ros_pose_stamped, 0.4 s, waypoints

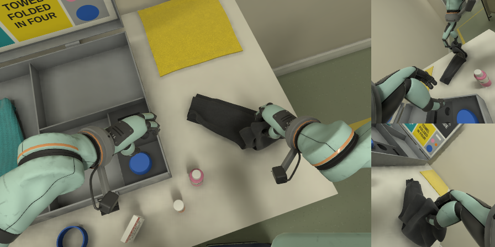R 486 -9 97, 9 4 -99, 93 36 10, 5, tips 13 33 103, 17 51 105, 3 51 104. L 454 241 163, 11 -10 -99, -73 67 -15, 35, tips 12 -15 104, 18 -63 106, 3 -63 105. Base. Camera 283 148 666, 37 2 -93, -6 -100 -5
right_pose: {position: {x: 0.4860, y: -0.0092, z: 0.0967}, orientation: {x: 0.565, y: 0.823, z: 0.042, w: 0.027}}
right_gripper: {position: 0.0053}
right_thumb: {thumb_x: 0.0130, thumb_y: 0.0331, thumb_z: 0.1031}
right_index: {index_x: 0.0170, index_y: 0.0512, index_z: 0.1048}
right_middle: {middle_x: 0.0032, middle_y: 0.0508, middle_z: 0.1044}
left_pose: {position: {x: 0.4544, y: 0.2412, z: 0.1626}, orientation: {x: -0.400, y: 0.914, z: -0.068, w: 0.029}}
left_gripper: {position: 0.0350}
left_thumb: {thumb_x: 0.0124, thumb_y: -0.0155, thumb_z: 0.1043}
left_index: {index_x: 0.0179, index_y: -0.0632, index_z: 0.1055}
left_middle: {middle_x: 0.0035, middle_y: -0.0630, middle_z: 0.1051}
base: {forward: 0.0000, left: 0.0000, turn_left: 0.000}

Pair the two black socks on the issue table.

right_pose: {position: {x: 0.4727, y: -0.0160, z: 0.0969}, orientation: {x: 0.585, y: 0.808, z: 0.055, w: 0.040}}
right_gripper: {position: 0.0000}
right_thumb: {thumb_x: 0.0152, thumb_y: 0.0476, thumb_z: 0.0970}
right_index: {index_x: 0.0167, index_y: 0.0398, index_z: 0.1007}
right_middle: {middle_x: 0.0034, middle_y: 0.0466, middle_z: 0.1032}
left_pose: {position: {x: 0.4543, y: 0.2412, z: 0.1627}, orientation: {x: -0.400, y: 0.913, z: -0.067, w: 0.029}}
base: {forward: 0.0002, left: 0.0001, turn_left: 0.000}
